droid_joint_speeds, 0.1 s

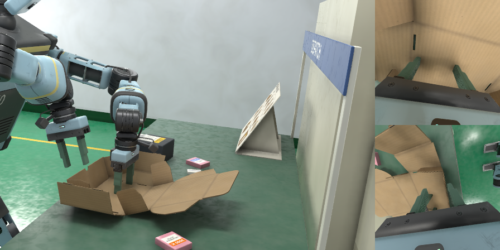R joints 132 31 -115 131 -107 72 14, 412 -113 117, 31 -1 -95, -95 3 -31, 48. L joints 105 12 -97 82 81 -79 69, 509 19 15, 0 0 -100, -3 -100 0, 81. Torso joints 417. Base. Camera 962 -1236 552, -20 95 -24, 97 23 9

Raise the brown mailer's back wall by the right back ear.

[0.01, 0.14, 0.13, -0.95, 0.86, -0.05, -1.21, 0.26, -0.01, 0.00, 0.00, 0.00, 0.00, 0.01, -0.01, 0.25, 0.003, 0.000, 0.000, 0.00]
